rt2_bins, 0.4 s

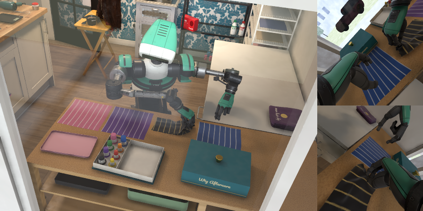R 542 129 851, 2 4 -100, 29 96 4, 0, tips 16 43 122, 24 55 125, 6 54 124, -10 43 56, -22 42 51. L 564 310 929, -1 0 -100, -80 60 1, 60, tips 15 -10 124, 24 -84 125, 6 -84 125, -10 -40 66, -22 -39 59. Base. Camera 1880 -330 1993, -79 17 -59, 16 99 7

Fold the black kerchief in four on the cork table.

0 127 127 134 134 128 126 255 128 129 128 128 128 128 128 127 127 128 128 128 128 128 128 128 128 128 128 128 128 96 128 128 128 128 128 128 128 128 128 128 128 128 128 128 128 128 128 128
